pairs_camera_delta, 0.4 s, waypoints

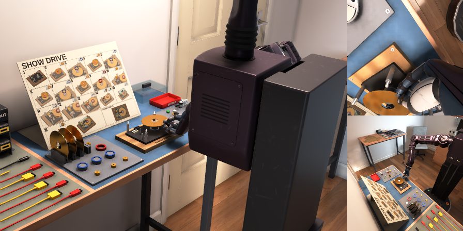R -25 27 1609, -87 -8 49, 3 98 20, 0, tips 10 34 103, 20 40 104, 3 44 105, -9 36 47, -18 35 43. Base. Camera 754, 6 -91 -41

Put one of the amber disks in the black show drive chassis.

position x=-1 y=+8 z=+4 rotation rx=-4.3 ry=+0.0 rz=+0.7 thumb thumb_x=+8 thumb_y=+25 thumb_z=-13 index index_x=-4 index_y=-13 index_z=-8 middle middle_x=+1 middle_y=-14 middle_z=-8 ring ring_x=+0 ring_y=+0 ring_z=+0 little little_x=+0 little_y=+0 little_z=+0 | base forward=+0 left=+0 turn_left=+0.0
